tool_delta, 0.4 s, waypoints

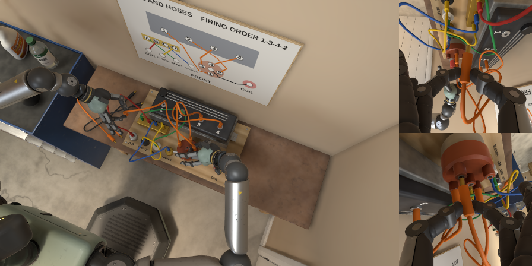R -22 1139 288, -54 72 44, -73 -14 -67, 6, tips 0 -10 141, 23 77 145, 0 13 146, -23 78 145. L -295 1031 399, 63 77 -13, 33 -11 94, 7, tips 0 13 143, 23 -87 142, 0 -12 146, -23 -78 145. Base. Camera 1309, 0 96 29, 100 0 0

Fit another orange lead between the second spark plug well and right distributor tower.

R502500501500500500494t500533477i500501500m500445448r500500500 L500500500500500500493t500465478i500498498m500553445r500500500 B500500500
